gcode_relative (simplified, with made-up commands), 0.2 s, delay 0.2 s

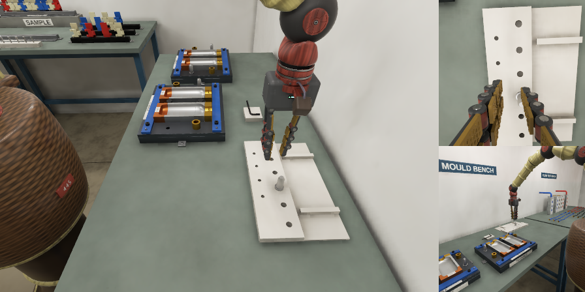R 722 75 117, -2 1 -100, 99 12 -2, 27. Camera 629 -334 481, -7 74 -67, 100 9 -1

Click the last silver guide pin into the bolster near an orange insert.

G91 G1 X2.7 Y-4.7 Z-8.4
